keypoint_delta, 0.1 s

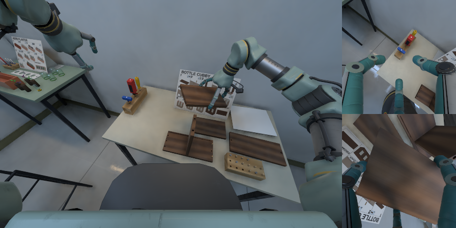R 213 397 471, -24 97 7, -96 -23 -18, 142, tips 0 -74 146, 76 36 144, -74 36 145. L -337 196 470, -10 80 60, 65 -41 65, 64, tips 0 40 146, 35 -20 146, -35 -20 147. Base. Head 0 49. Camera 686, 0 76 66, 100 0 0

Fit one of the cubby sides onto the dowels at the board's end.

R509489483447498537498486475t501508502i454490506m547490505 L500500500503498502497502496t500500500i500500500m500500500 B500500500
